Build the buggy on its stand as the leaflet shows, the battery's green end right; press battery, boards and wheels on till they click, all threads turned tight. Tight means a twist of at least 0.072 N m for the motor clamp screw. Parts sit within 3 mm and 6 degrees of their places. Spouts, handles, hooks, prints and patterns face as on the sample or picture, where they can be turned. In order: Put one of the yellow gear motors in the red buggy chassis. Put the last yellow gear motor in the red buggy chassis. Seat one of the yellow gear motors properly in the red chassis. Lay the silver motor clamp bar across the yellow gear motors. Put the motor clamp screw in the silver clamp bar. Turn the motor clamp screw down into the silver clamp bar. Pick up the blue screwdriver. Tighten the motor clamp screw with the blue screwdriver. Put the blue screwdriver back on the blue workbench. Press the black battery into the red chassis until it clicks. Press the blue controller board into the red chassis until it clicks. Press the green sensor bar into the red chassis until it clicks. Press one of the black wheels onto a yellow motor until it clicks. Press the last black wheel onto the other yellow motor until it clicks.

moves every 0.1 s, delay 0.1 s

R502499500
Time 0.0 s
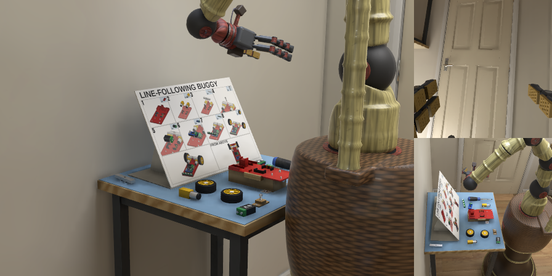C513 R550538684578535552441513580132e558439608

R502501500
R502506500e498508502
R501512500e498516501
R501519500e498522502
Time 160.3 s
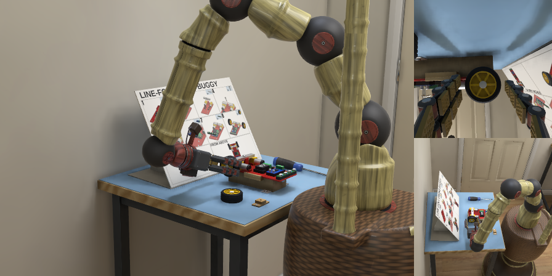C513 R512613647560535572424499564071e517495593

R499488480501505523500
R506487479501509533500
R510488479500513540500
R512491479497516543500
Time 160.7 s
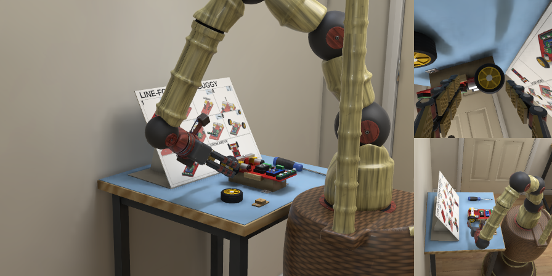C513 R510609640554548570430479568074e531483588

R512495478495519543500
R512498478493521542500
R512500478491523541500
R512500478488525539500
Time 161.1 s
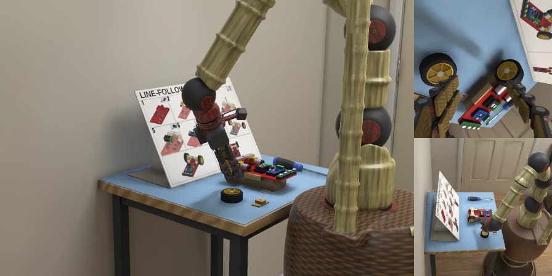C513 R516607629524581554481450584077e563468587

R512499478485526537500
R511499479483525534500
R509500482483523529500
R505504487486518522500
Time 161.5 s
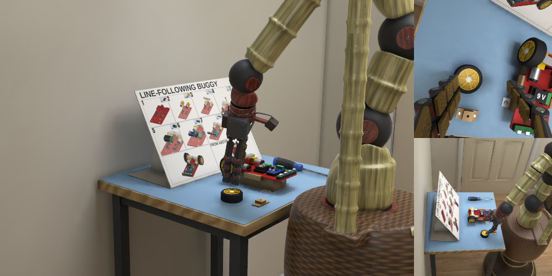C513 R520607620490594532538473589077e595464584

R502508492489513515500
R500509497493507507500
R499507500
R500504501500500500500
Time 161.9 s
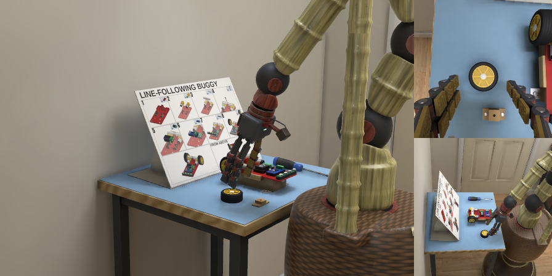C513 R522610616473594521558499581077e603465581

hold
R502498500500500501500
hold
hold
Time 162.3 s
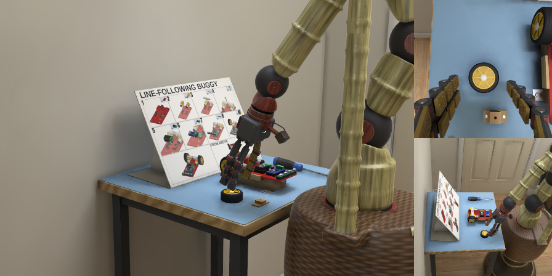C513 R521611616473594520559500581077e602465582

hold
hold
R501501501
R500505502e493503502
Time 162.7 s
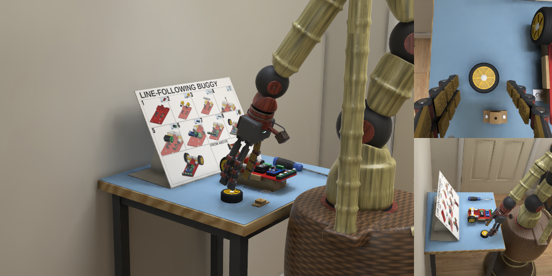C513 R521611616472594520559500581077e602465582

R498511503
R497516504
R497516505
R498514504
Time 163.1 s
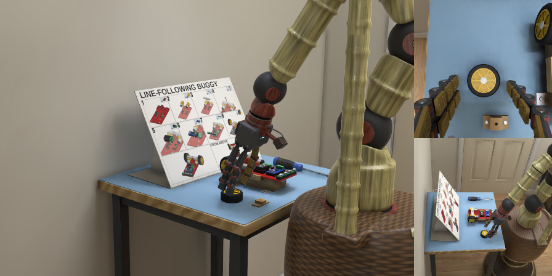C513 R520617617473594520559500581077e597467583

R498509503
R500505501
R501502501
hold
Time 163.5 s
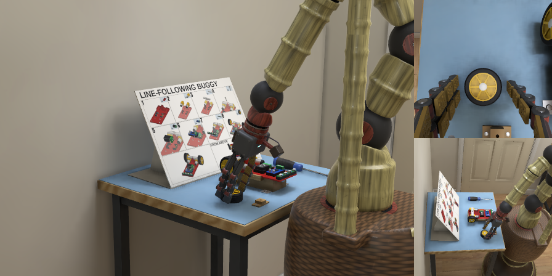C513 R518622619473594520559500581077e592470585

hold
R501498500500500500460
R501498500500500500460
R501499500500500500460
hold
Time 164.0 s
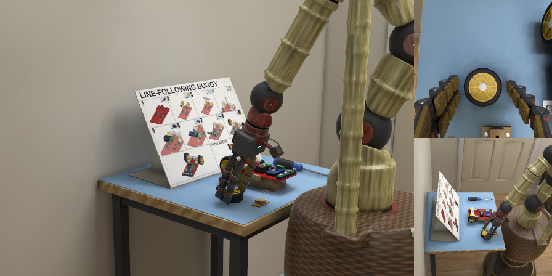C513 R518622619473594520559500581075e592470585

R501499500500500500460
R501498500500500500460
R501498500500500500490
R501499500500500500490
